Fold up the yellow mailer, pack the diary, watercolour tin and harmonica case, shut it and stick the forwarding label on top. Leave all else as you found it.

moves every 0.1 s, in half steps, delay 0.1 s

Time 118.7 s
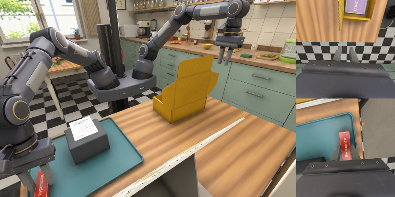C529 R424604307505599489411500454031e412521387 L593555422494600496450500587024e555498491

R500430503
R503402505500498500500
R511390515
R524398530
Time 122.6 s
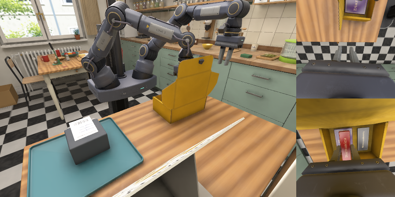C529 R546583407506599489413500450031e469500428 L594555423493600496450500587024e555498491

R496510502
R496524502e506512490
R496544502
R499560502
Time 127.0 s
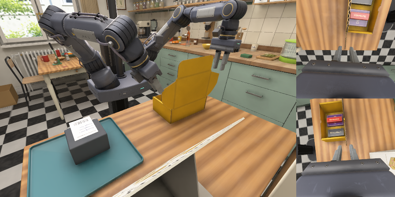C529 R510561367546585527549500413024e418505397 L582557409494600497450500587024e551501481

hold
hold
Le489496491
Le482492487
hold
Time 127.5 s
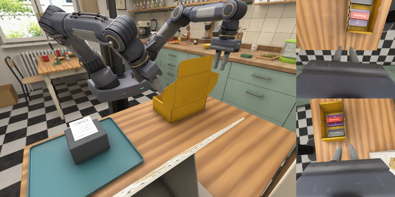C529 R510561367546585527549500413024e418505397 L582557409494600497450500587024e550500481

hold
hold
hold
R497498503500498500500e512492507
Re522480518
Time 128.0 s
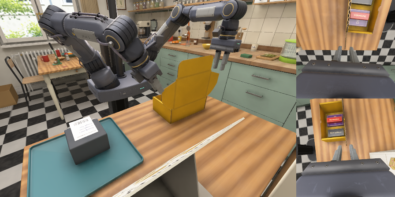C529 R510562367546585527550500413024e418505397 L582557409494600497450500587024e549500480

Re525476523
Re526476522
Re526478522
Re528480523
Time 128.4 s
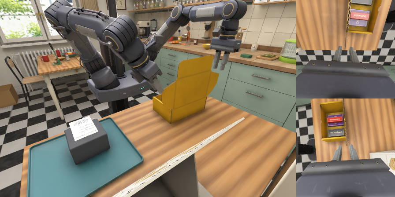C529 R510561367546585527550500414024e423500401 L582556409494600497450500587024e549500480

Re530482523
Re529484522
Re530486520
Re532488521
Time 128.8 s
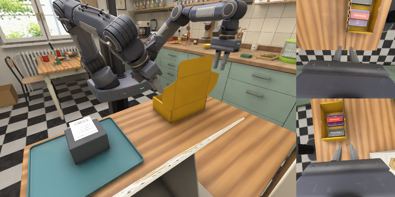C529 R510561367546585527550500414024e429496407 L582556409494600497450500587024e549500480

Re533490523
Re535492521
Re535492521
Re531494518
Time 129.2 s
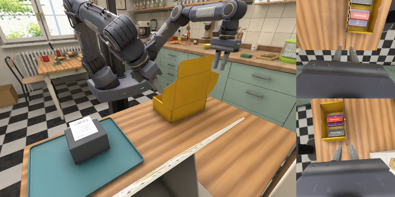C529 R510561367546585527550500414024e435493412 L582557409494600497450500587024e549500480

hold
hold
hold
R506510502 L497512503500498500500
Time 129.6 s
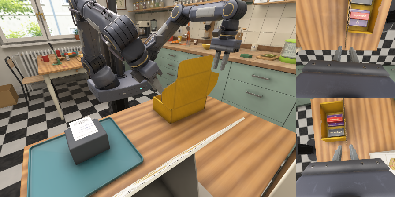C529 R510561367546585527550500414024e439492414 L582557409494600497450500587024e549500480

R513524506499498502500 L497526503500496500500
R518534510 L499538502
R520536514500500500476 L496542502500498500476
R512522510 L496528502
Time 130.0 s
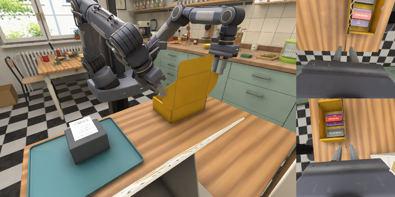C529 R513567368545585527551500414024e441493413 L582563409494600497449499586024e549500481

hold
hold
hold
hold
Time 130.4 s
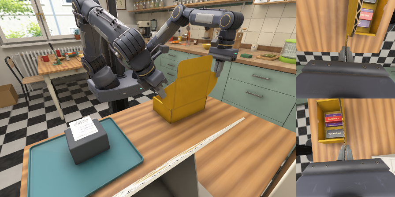C529 R514569369545585527551500414002e442494413 L582566409494600497448500586002e550500481

hold
Le486498488
Le476494482
Le474494481
Le477496481
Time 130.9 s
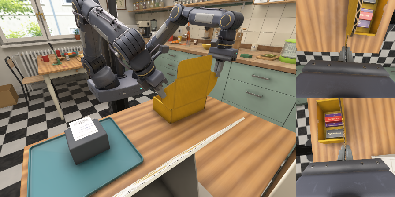C529 R514569369546585527551500414002e442494413 L582566409494600497448500586002e547499479

Le475498480
Le475498480
R495500506497506497500 L496498507497494497500
R489500519490522494500 L489498517490480494500
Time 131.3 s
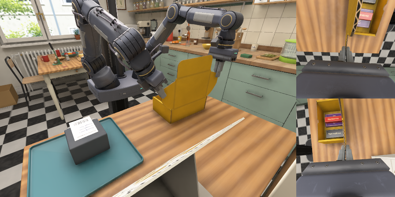C529 R514569369546585527551500414002e442494413 L582566409494600497448500586002e542498476

R484500531488542493500 L481500526488462493500
R485502537495560493500e462452567 L476500529493444496500
R491502539501570496500 L472500524496430502500
R497502541501576496500 L468502520496422505500
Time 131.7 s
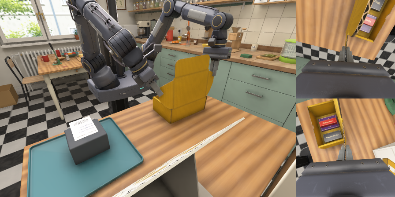C529 R512569374555583507523493403002e434484424 L579566413499599488427507568002e536490484

R501504543499580494500 L463502519495420503500
R505504541501572493500 L463502513495426503500
R510506537502568494500 L465502510495430503500e459482505
R515506536501568493500 L465502505493430505500e457484501
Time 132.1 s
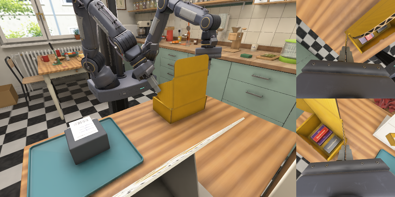C529 R512570383554580475466494406002e433477441 L572567417504599484402507518002e529484489

R519508537499570492500 L463502503492428504500
R522510534497568487500 L465504502487432503500
R520512529493562486500 L466508503483438502500
R514516527487548481500 L469512506477452499500
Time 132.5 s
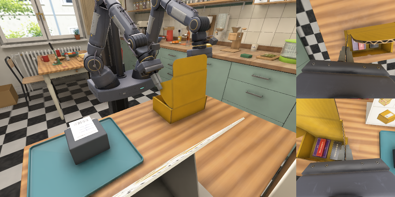C529 R515571390541576450424498435002e453480470 L564568418511597480406503467002e520480491

R505522525477528478500 L476518514472472493500
R496528520471512478500 L480524517470486486500
R492530516467504480500 L483528520467494483500
R490532515467502480500 L485530521467500480500
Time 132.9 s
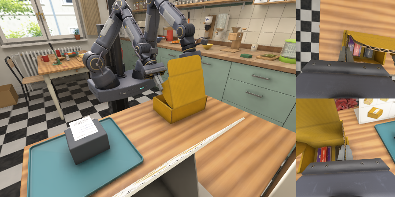C529 R517575395538560429411503455002e465493491 L559572420523590463417498444002e513477499

R491534514465502479500 L486532520467502480500
R491534511466498482500 L489534517470502480500
R491532508465496486500 L494532513474504478500e503510469
R492524504475496492500 L495522509482504485500e512510473
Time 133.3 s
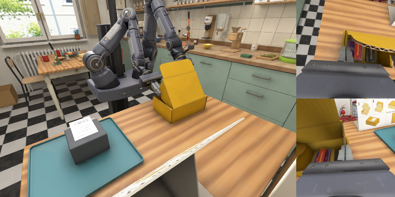C529 R515582398545533417411505454002e476505497 L557579424535572441416496445002e510476500

R496510502488498495500 L498510506
hold
hold
L496498502502500501512
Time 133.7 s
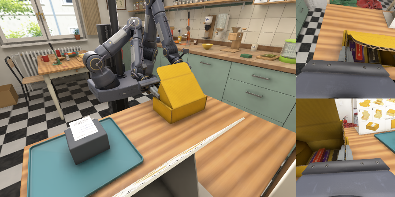C529 R514585398548521415413503452002e482514500 L557582425539564434415497447002e512477496

hold
hold
L497498500
L497496503
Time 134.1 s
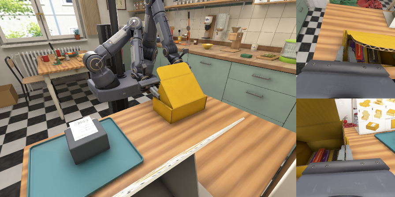C529 R514585398548521415413503452002e482514500 L557582425539564434415497447014e512477497

L493488512
L489476525
L503460544
L519450552504504498540
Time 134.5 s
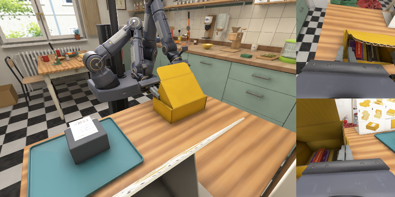C529 R514585398548521415413503452002e482514500 L556579429539564434415497448014e511476502

R499500502 L532452537514520496540
L535460511525538492540
L531462494534552487540e558512559
L517460486540562484534e533508517
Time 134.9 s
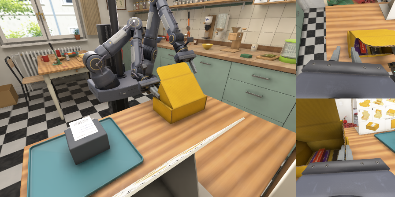C529 R514585398548521415412503452002e482514500 L563569435529571436406507465041e519475524

L505458475541568485500
L502460473541568485500
L503462474543568483500
L504462477543566483500
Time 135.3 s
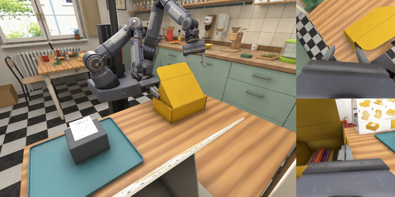C529 R514585398548521415412503452002e482514500 L565561430510587451404521519068e524476521

L504464477541566485500
L501464477541568485500
L497468479541566485500
L483472473538560485500
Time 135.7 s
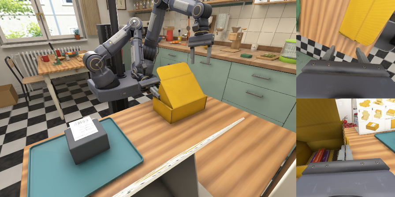C529 R514585398548521415412503452002e482515500 L566553424502597477430518569068e525478505

L452482460525538489500
L420488446511518496500e467508452
L400494442
L394502446
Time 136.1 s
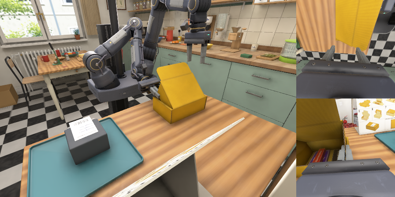C529 R514585398548521415412503452002e482515500 L554549415505600492450509586068e521480492

L402508455
L413514467
L441520490500500500500
L468520507
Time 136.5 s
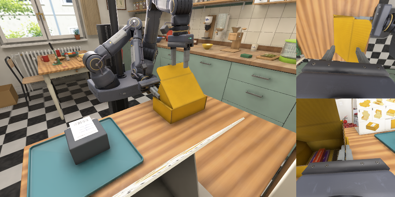C529 R514585398548521415413503452002e482515500 L534552407505600492450509586068e513481486

L487512510
hold
hold
L497498500
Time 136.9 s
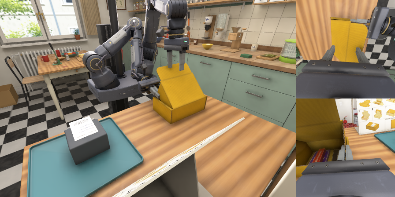C529 R514585398548521415412503452002e482515500 L532554408505600492450509586068e512481487

hold
hold
L497498500
L496498499
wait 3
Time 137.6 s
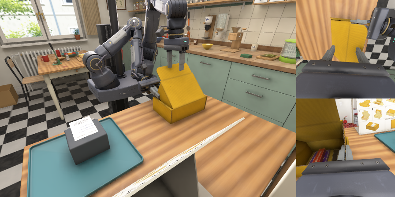C529 R514585398548521415412503452002e482515500 L532554407505600492450509586068e512481487

L495514512
L491532521
L491544521
L493548515
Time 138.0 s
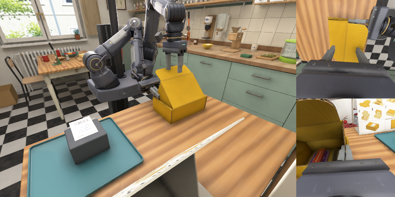C529 R514586398548520415413503452002e482515500 L530559410504600492450509586068e512480488

L499550504
L504550495
L509546486
L511542481
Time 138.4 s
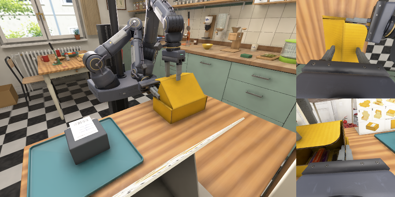C529 R514586398548520414412503452002e482515500 L530569410504600493450508586068e512481486

L516532474497500497500
L516524472495500496500
L517514470491500495500
L515508473
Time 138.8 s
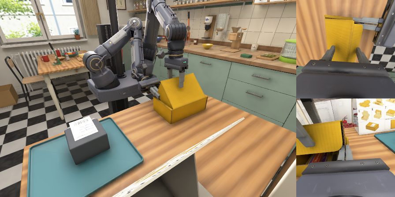C529 R514586398547521414412502452002e482515500 L534575405505600492450510586068e513484480

L502508494507500504500
L490508515519500511500
L490506515515500510500
hold
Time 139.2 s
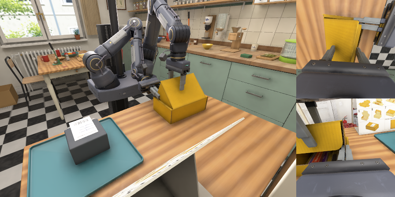C529 R514586398547521414412502452002e482515500 L534576405500600499450501586068e515487476

hold
R497500503503500500512
hold
hold
hold
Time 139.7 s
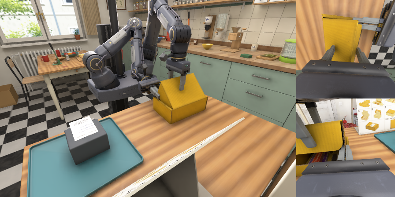C529 R514586398547521414412502452002e482515500 L534576405500600500450500586069e515487475

hold
hold
R497498503
R490494512
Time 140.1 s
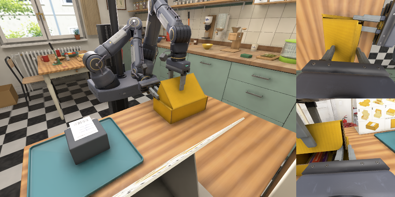C529 R514586398547521415412503452014e482514500 L534576405500600499450500586069e515487475

R480490525
R457480527510500506500
R436472517521500512510 L499502502498500499500
R423468493532502508500e418384436 L497510503492500494500
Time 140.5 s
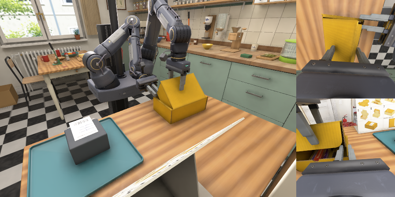C529 R510584402547525415412503452014e476509502 L534576405500600499450500586069e515487475

R423470467537504502500e406380398 L497518503483502489500
R422468456538508485500e388384362 L497524503477502486500
R422464450537516458500 L496528505474500484500
R423460449536522439500 L494528508474500484500
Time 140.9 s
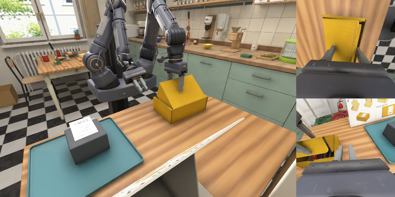C529 R493577398545546424411516457024e454483482 L533580406507599488451514586068e513484480

R419460448535526430500 L492526509477500486500
R416466448536526429500 L492522509491500495506
R412474450537528427500 L491520514512500507500
R412482455536526429500 L491518514528500516500
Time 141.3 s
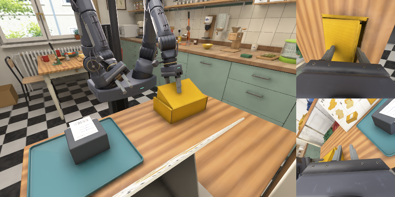C529 R476569386554542427426566483024e418474451 L532585407516595473453531583069e509482484

R410490459536526429500 L495514509533500520497
R411498463536526431500 L496512507532500521500e523530454
R410506464536526431500 L498510506530502520500
R410512467536524431500 L498508506530502517500
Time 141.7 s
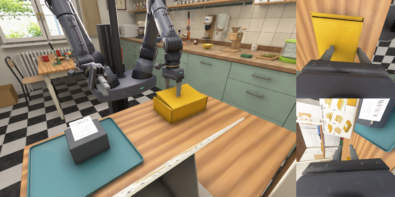C529 R456567377559531425471594516024e401477444 L531587409504600494451507587075e514486477

R406514469539524428500e567522410 L499510504527500515500
R411514470536524431500e545534405 L500508503519500511500
R421516473533522439500e523540410
R443518481523518454500e512542424 L499506504505500504500
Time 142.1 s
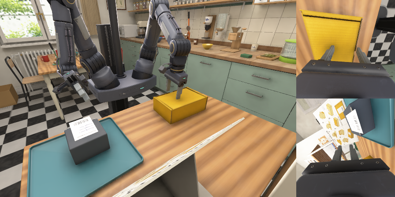C529 R436570370558521421524588542024e413481428 L531588409494599512451487586072e517492469

R469522490512510476500e511538436
R488522495e511532452
R497514500 L499506504502500501503
L499506504502500501503
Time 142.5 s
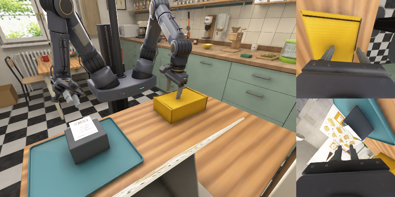C529 R428575367556518419546575548024e415489414 L531588409493599512452486586072e518493468

L499506504503500503503
L499506504503500503503
hold
hold
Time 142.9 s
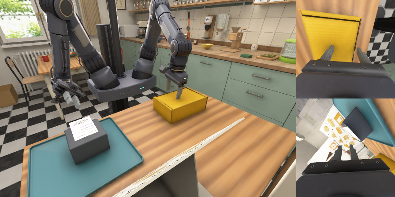C529 R428576367556518419546575548024e415490413 L531588409493599512452486586075e518493468

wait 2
R500504500492500506500 L502490501500500500500
R503512497484498516500 L506472499497500497460
R505524494470496530500 L529450487491500495460
R507534495457494542500e519570427 L555438475485500493460
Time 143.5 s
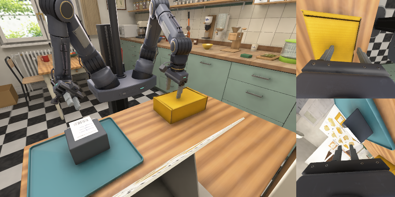C529 R428577366555516418541580544024e416492410 L531586409494599511451487586075e517492470

R509544492452492548500e491576430 L575440466484500492500
R509542489452492548500e465566445 L579452464485500490460
R511530483461494538500e467546465 L563464472488500493460
R517518480476496522500e482524485 L537480484493500496465
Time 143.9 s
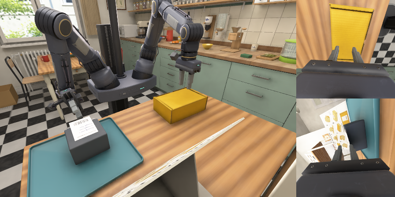C529 R430585364556509417513597519024e415507396 L544575403499600501451498587042e521491472

R518508478490498512500e500506497 L518490494
R517502480497500503476e507498501
R513498487500500500500
hold
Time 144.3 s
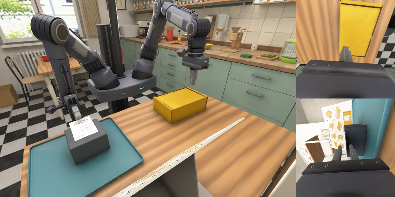C529 R433588359556505418497600504024e413510394 L551571399502600497451503587000e523492472

L500498503
hold
hold
hold
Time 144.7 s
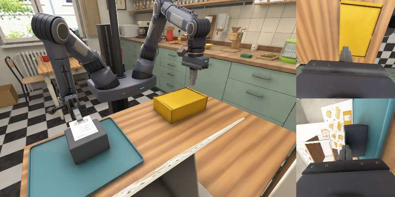C529 R434588358556505418497600504000e413509394 L551571399502600497451504587000e523492472

hold
hold
hold
L502500504
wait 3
R500486503
